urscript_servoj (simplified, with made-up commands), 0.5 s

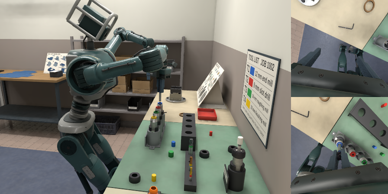R joints 106 23 -91 104 -74 91 43, 397 -38 206, 0 0 -100, 61 -79 0, 11. L joints -27 127 42 126 122 -79 54, 341 239 231, 0 0 -100, 0 -100 0, 110. Torso joints 395. Base. Camera 286 -1251 512, 2 96 -27, 100 -3 0
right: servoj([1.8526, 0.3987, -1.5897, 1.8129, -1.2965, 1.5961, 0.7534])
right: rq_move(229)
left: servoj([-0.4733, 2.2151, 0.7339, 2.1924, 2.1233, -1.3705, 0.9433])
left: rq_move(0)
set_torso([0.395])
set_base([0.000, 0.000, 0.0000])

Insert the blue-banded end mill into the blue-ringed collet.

right: servoj([1.8447, 0.4045, -1.5938, 1.8224, -1.3059, 1.5882, 0.7548])
right: rq_move(255)
set_base([0.000, 0.000, -0.0001])
